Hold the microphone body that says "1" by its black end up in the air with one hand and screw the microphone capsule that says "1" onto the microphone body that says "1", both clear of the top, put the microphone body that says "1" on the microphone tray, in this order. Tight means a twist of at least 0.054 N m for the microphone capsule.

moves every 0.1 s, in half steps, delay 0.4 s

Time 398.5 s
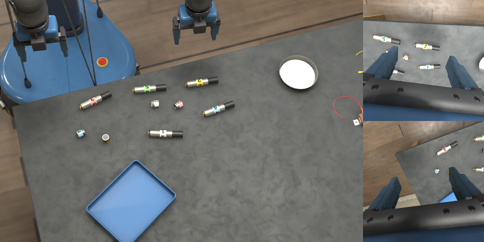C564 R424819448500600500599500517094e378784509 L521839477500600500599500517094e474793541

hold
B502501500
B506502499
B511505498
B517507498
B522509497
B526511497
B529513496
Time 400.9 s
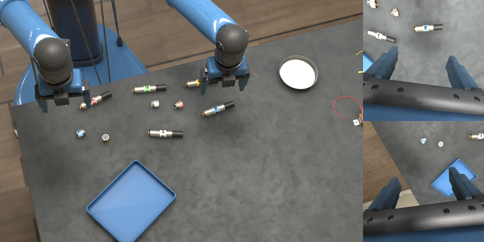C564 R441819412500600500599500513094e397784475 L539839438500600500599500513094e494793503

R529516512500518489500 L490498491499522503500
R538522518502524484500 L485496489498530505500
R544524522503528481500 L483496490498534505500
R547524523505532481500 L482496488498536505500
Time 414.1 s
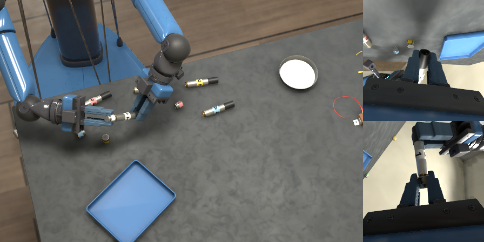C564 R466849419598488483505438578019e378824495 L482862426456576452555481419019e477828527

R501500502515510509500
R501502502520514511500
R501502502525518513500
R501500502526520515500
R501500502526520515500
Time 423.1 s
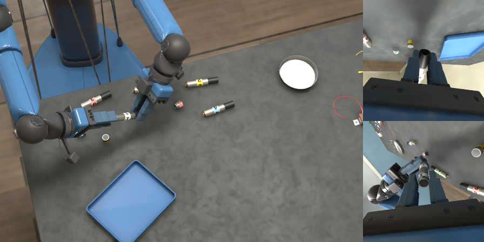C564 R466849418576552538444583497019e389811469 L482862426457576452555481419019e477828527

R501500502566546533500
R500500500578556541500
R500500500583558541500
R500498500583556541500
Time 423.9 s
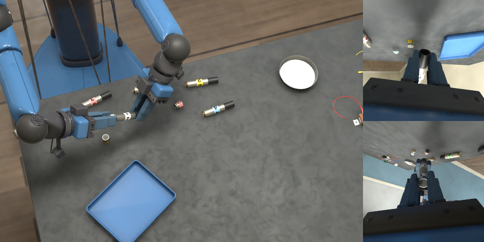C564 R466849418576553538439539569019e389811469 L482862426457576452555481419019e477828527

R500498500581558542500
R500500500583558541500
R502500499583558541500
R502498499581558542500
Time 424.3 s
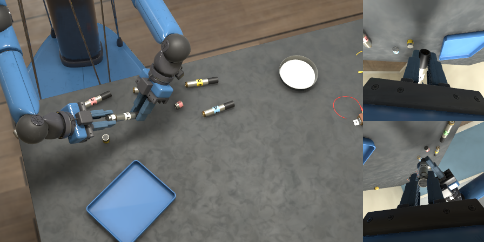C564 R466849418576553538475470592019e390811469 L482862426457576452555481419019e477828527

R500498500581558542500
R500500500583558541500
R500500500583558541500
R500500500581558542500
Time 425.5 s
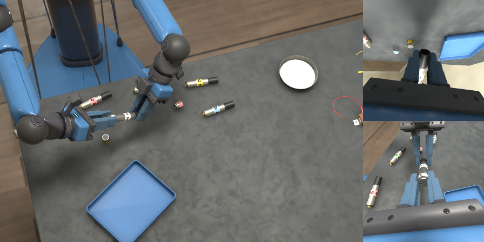C564 R466849418576552539557477421019e390811468 L482862426457577453555481419019e477828527

R500500500581558542500
R500500500583558543500
R500500500576554539500
R500500500545532524500
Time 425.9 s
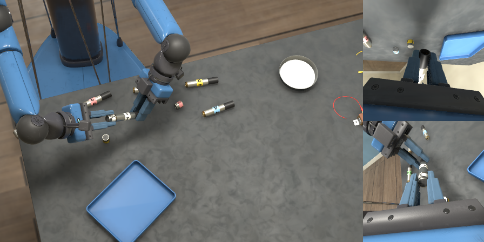C564 R466849418576552539514545412019e390811469 L482862426456576452555481419019e477828527

R500500500517512508500
hold
hold
R500500500498500501510
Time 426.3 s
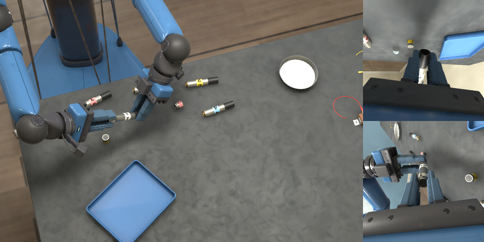C564 R466849418576552538466582455019e390811469 L482862426456576452555481419019e477828527

R500500500498500501508
hold
hold
hold
hold
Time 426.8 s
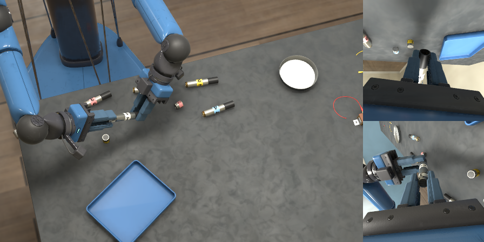C564 R466849418576553538464583458019e390811469 L482862426457576452555481419019e477828527

R499498503494496496500
R499498503466476482500
R500500500434454467500
R500500500420444460500
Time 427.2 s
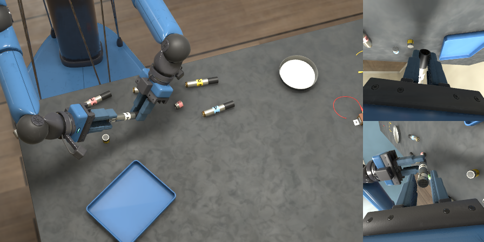C564 R466849418576553538464583458029e390811469 L482862426457576452555481419019e477828527

R500500500419442458500
R500498500419442458500
R500498500417444457500
R500500500417444457500
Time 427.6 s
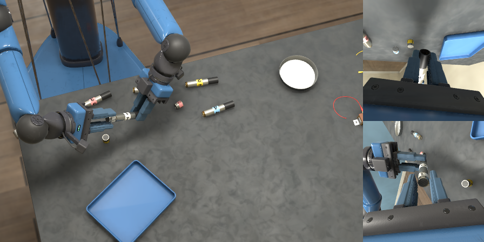C564 R466849418576553538484572432027e390811469 L482862426457576452555481419019e477828527

R498500501419442458500
R500498500417442459500
R500500500417442457500
R501500502419442458500
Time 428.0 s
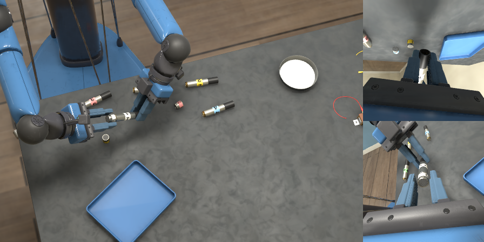C564 R466849418576553538536515408027e390811469 L482862426457576452555481419019e477828527

R500498500419444458500
R500498500417444457500
R498500501417442457500
R499500503417442459500
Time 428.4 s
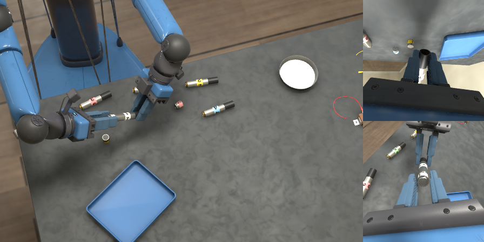C564 R466849418576553539565442452027e390811468 L482862426457576452555481419019e477828527

R500500500417444459500
R500500500417444459500
R500500500417442459500
R501500502417442459500
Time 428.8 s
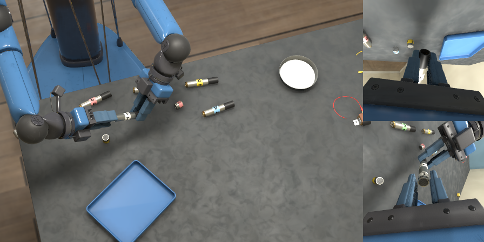C564 R466849418576553539546415526027e390811469 L482862426457576452555481419019e477828527

R501498502417442459500
R500498500419442458500
R500498500419444458500
R500500500417444457500
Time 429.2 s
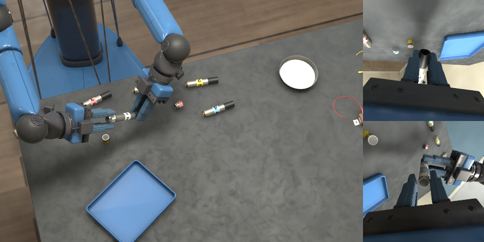C564 R466849418576553538504438578027e390811469 L482862426457576452555481419019e477828527

R500500500417442457500
R498500501417442459500
R498500501417444459500
R500500500419444458500
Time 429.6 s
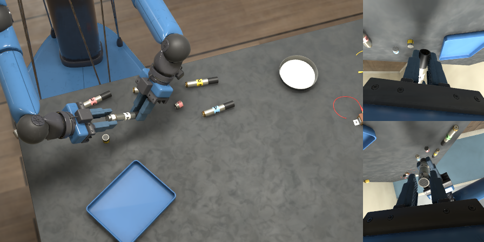C564 R466849418576553538450510586027e389811469 L482862426457576452555481419019e477828527

R500498500424446461500
R500498500452466475500
R500500500483490492500
hold
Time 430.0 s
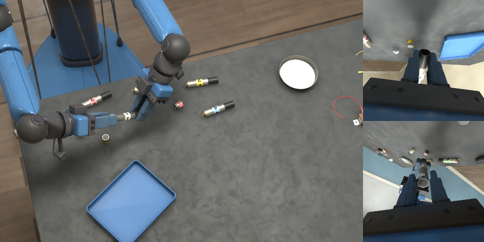C564 R466849418576553538436569533027e389811469 L482862426457576452555481419019e477828527

R501500502500500500500
hold
R500498500500500500486
hold
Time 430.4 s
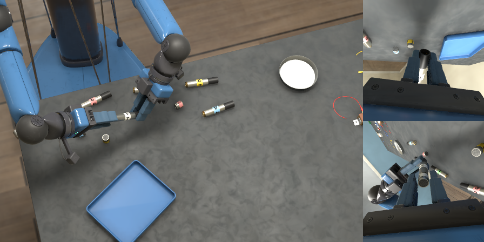C564 R466849418576552538444583498027e389811469 L482862426457576452555481419019e477828527

hold
hold
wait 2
R499500503506504504500
R499500503536524517492
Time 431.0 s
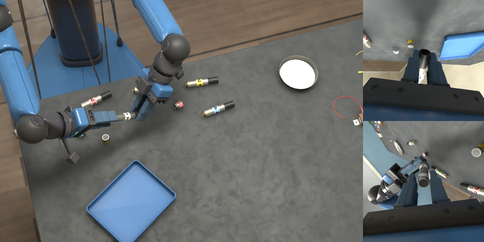C564 R466849418576552538444583498027e390811469 L482862426457576452555481419019e477828527

R500500500566546533500
R500500500580554540500
R500498500581556542500 L500498500
R501498502583558543500
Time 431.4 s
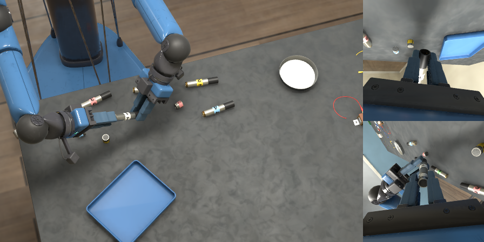C564 R466849418576553538443582500019e389811469 L482862426456576452555481419019e477828527

R501500502583558541500
R500500500583556541500
R500498500583556541500
R500498500581558542500
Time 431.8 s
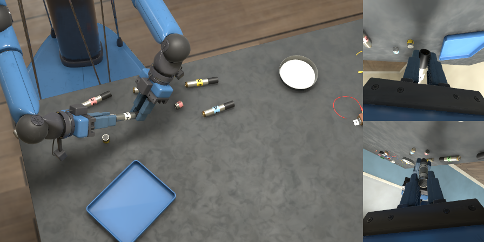C564 R466849418576553538437546562019e389811469 L482862426457576452555481419019e477828527

R500500500581558542500
R500500500583558541500
R500500500583558541500
R500500500583558543500
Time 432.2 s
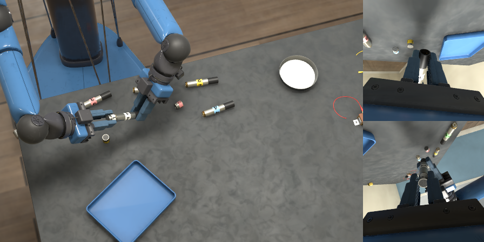C564 R466849418576553539468478592019e390811469 L482862426457577452555481419019e477828527

R500500500582558543500
R500500500581558542500
R500500500581558542500
R500500500581558542500
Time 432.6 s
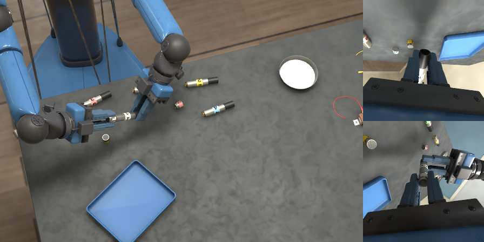C564 R466849418576553539521424562019e390811469 L482862426457577452555481419019e477828527

R500500500582558543500
R500500500582558543500
R500500500581558542500
R500500500581558542500
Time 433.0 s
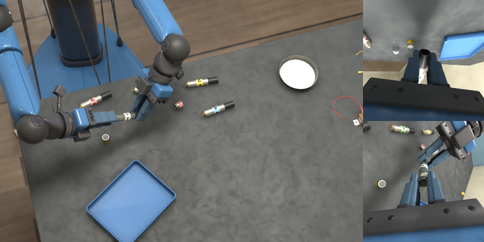C564 R466849418576553539560420491019e390811469 L482862426457577453555481419019e477828527

R500500500582558543500
R500500500582558543500 L500498500498500501500
R500500500583558543500
R500500500583558541500
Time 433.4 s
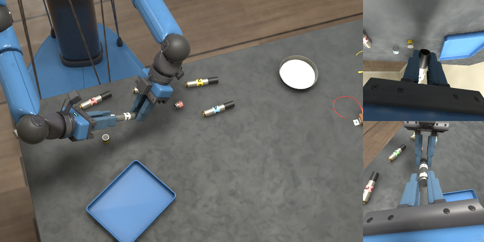C564 R466849418576552539560469426019e390811469 L482862426457577453555481419019e477828527

R500500500581558542500
R498500501582556543500
R501500502576552539500
R501500502547534523500
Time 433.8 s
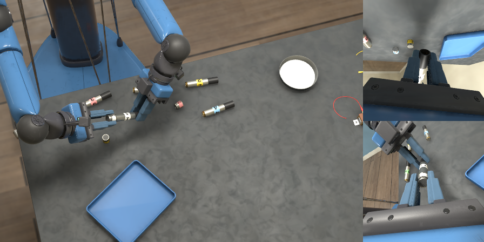C564 R466849418576552539520538410019e390811469 L482862426457576452555480419019e477828527

R501500502517512508500
hold
hold
R498500501500500500510
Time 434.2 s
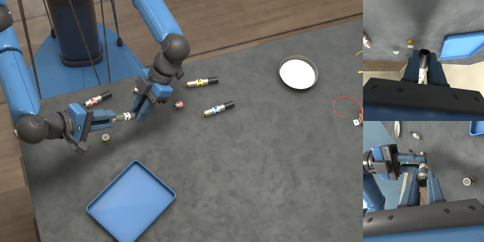C564 R466849418576552538466582455019e390811469 L482862426456576452555480419019e477828527

R498500501500500500508
hold
hold
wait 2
R500498500481486491500
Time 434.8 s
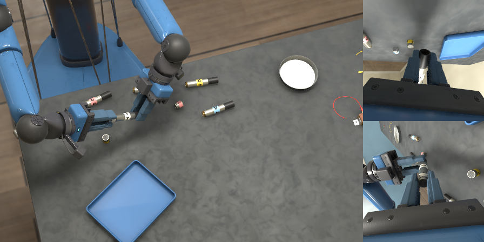C564 R466849418576552538464583458019e389811469 L482862426456576452555480419019e477828528

R500498500448464474500
R501500502425448462500
R501500502419444458500
R500498500417442457500
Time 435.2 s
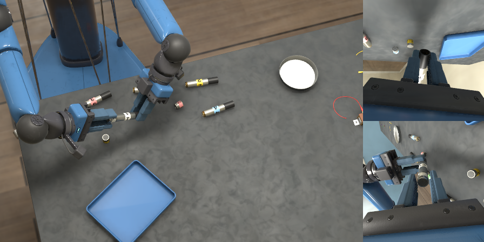C564 R466849418576552538465583456027e389811469 L482862426456576452555480419019e477828527

R500498500417442457500
R500500500417442459500
R500500500417442459500
R500500500419444458500
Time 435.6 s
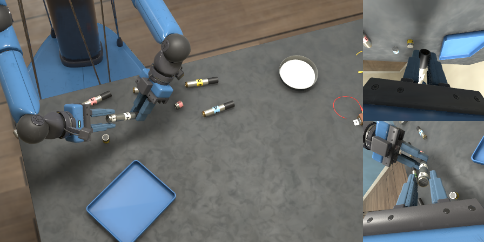C564 R466849419576552538511548413027e390811469 L482862426456576452555480419019e477828528

R500500500419444458500
R498500501417442459500
R500498500417442457500
R501498502418442457500
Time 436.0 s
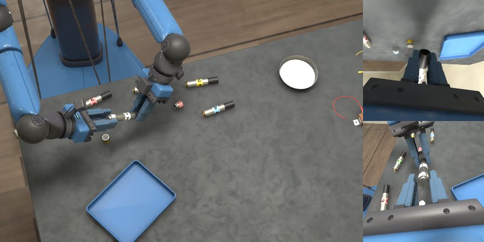C564 R466849418576553539555480419027e390811469 L482862426456576452555480419019e477828528

R500500500419442458500
R500500500417444459500
R500498500417444459500
R499498503417442459500
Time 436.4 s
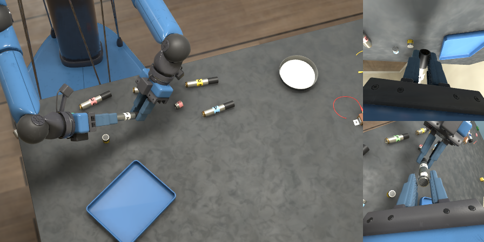C564 R466849418576553538563425478027e390811469 L482862426456576452555480419019e477828528

R500500500417442459500
R500500500417442457500
R500498500417442457500
R500500500419444458500
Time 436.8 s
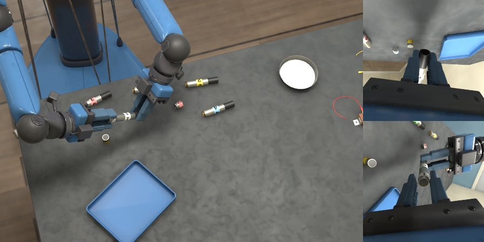C564 R466849418576553538530420552027e390811469 L482862426456576452555480419019e477828528

R500500500419444458500
R498498501417442459500
R498498501417442459500
R501500502417444457500
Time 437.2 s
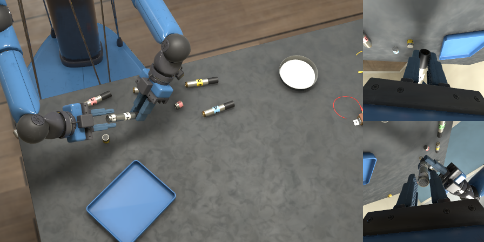C564 R466849418576553538477467592027e390811469 L482862426456576452555480419019e477828528

R501500502417444457500
R500500500417442459500
R500500500417442459500
R500500500436456468500
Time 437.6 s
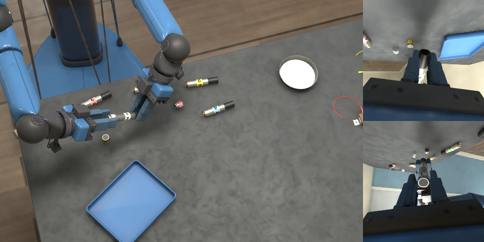C564 R466849418576553538439535571027e390811469 L482862426456576452555480419019e477828528

R500500500471480484500
R500498500
R498498501500500500500
hold
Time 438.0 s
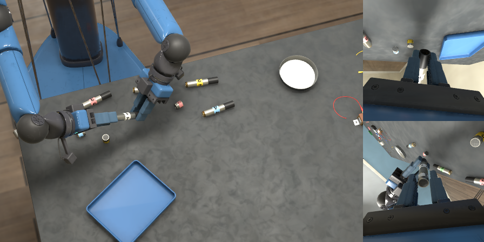C564 R466849418576553538441580507027e390811469 L482862426456576452555480419019e477828528

hold
hold
R501500502500500500486
hold
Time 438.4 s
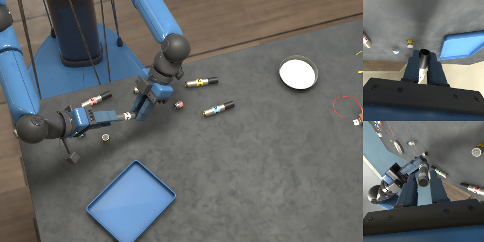C564 R466849418576552538444583498027e389811469 L482862426456576452555480419019e477828528

hold
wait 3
R500500500505504502492
R500500500534524518500
R500498500567546534500
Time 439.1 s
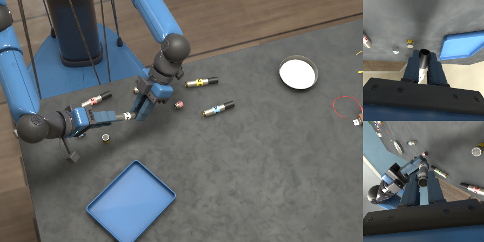C564 R466849419576552538444583498019e389811469 L482862426456576452555480419019e477828528

R500498500580556540500
R500500500581556542500 L501498502
R500500500581558542500
R500500500583558543500
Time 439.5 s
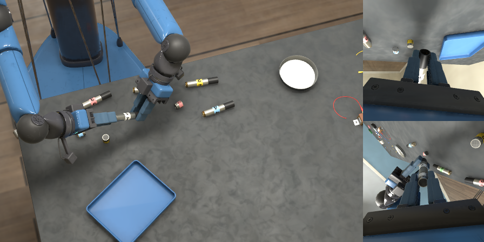C564 R466849418576553538438575520019e390811469 L482862426456576452555480419019e477828527

R500500500583558543500
R500500500581558542500
R498500501581556542500
R498500501583558543500
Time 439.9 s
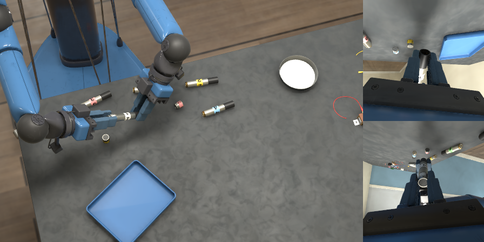C564 R466849419576553538448513585019e390811469 L482862426457576452555480419019e477828528

R500500500583558543500
R500500500581556542500
R500500500581556542500
R500500500583558543500
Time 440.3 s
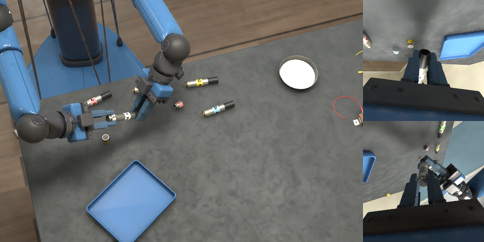C564 R466849419576553538495446584019e390811469 L482862426456576452555480419019e477828528

R498500501583558543500
R498498501581556542500
R500500500581556542500
R500500500583558543500
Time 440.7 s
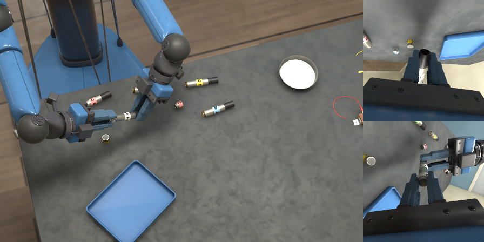C564 R466849418576553539539416538019e390811469 L482862426457576452555480419019e477828528

R500500500583558543500
R500498500582556543500
R498498501581556542500
R498500501581558542500
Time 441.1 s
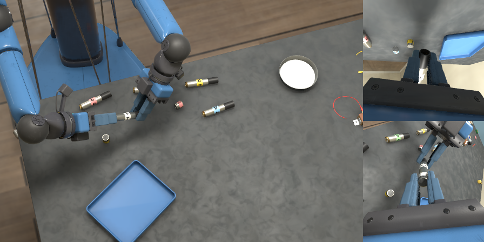C564 R466849418576552539565433464019e390811469 L482862426457576452555480419019e477828528

R500500500583558543500
R500498500583558543500
R500498500581558542500
R500500500581556542500
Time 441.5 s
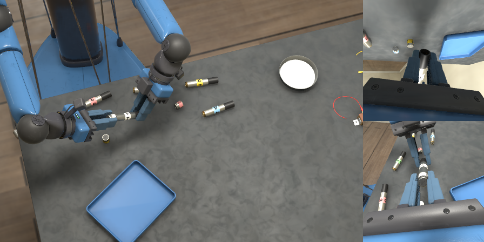C564 R466849419576552539548494413019e390811469 L482862426456576452555480419019e477828528

R500500500583556541500
R500500500577554539500
R498500501548534525500
hold
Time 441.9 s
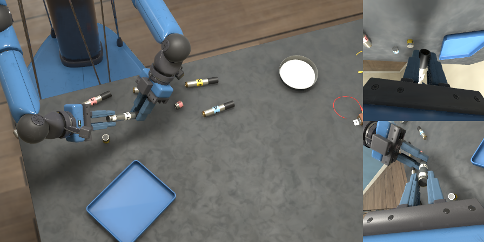C564 R466849419576552539494565424019e390811469 L482862426457576452555480419019e477828528

hold
hold
R500498500500500500510
R500498500500500500508
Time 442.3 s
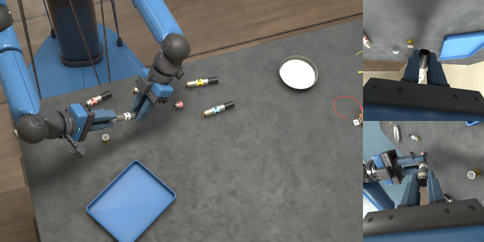C564 R466849419576552538464583458019e390811469 L482862426457576452555480419019e477828528

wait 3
R500500500
R500500500481486491500
R500500500448464474500
R500500500425448462500
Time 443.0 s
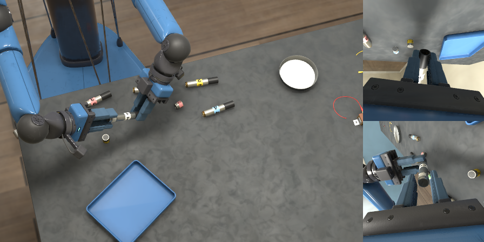C564 R466849419576552538464583458027e390811469 L482862426456576452555480419019e477828528

R499500503419444458500
R499498503417442457500
R500498500417442459500
R500500500417442459500
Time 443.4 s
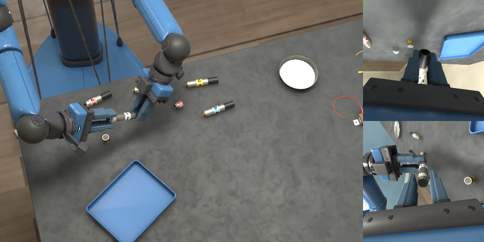C564 R466849418576553538484572433027e390811469 L482862426456576452555480419019e477828528

R500500500418442457500
R500500500418444457500
R500498500417444459500
R500500500417442459500
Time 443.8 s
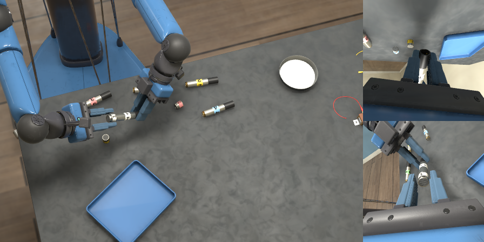C564 R466849418576553539536515408027e390811469 L482862426456576452555480419019e477828528

R500500500417442459500
R500498500417442459500
R499498503419442458500
R501500502418442457500
